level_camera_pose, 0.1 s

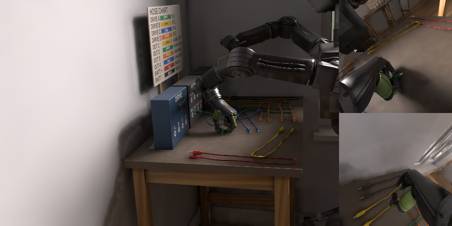R 344 379 2009, -9 97 22, 91 -1 41, 9, tips 17 30 106, 18 64 108, 6 44 74, -10 41 66, -22 39 60. L 181 508 1539, -10 98 -16, -84 0 54, 0, tips 17 -35 105, 19 -57 108, 6 -44 65, -10 -40 58, -21 -39 53. Base. Camera 504, -2 26 97, 100 7 0
R586595752491597522591499541009t500500500i500500500m500500500r500500500l500500500 L545627635490598484416500554000t500500500i500500500m500500500r500500500l500500500 B500500500

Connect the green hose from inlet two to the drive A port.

Rt500499501 L545625635490598484417501555000t503486493i503513492m500500499r500499499l500500499
